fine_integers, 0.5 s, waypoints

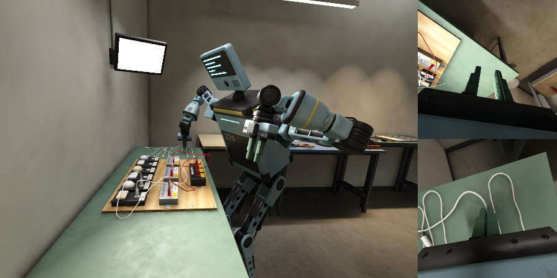R 162 -586 21, -18 -38 -91, -90 44 -1, 2. L 367 418 244, 20 1 -98, -3 100 0, 27. Base. Camera 849 909 443, -51 -83 -21, -86 51 5
16151,-58635,2102,14548,-23419,3334,214,36735,41846,24363,-386,29353,55,2661,0,0,0

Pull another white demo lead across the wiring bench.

16055,-58616,2100,14551,-23418,3331,2714,36733,41850,24362,-388,29353,53,2661,4,5,0
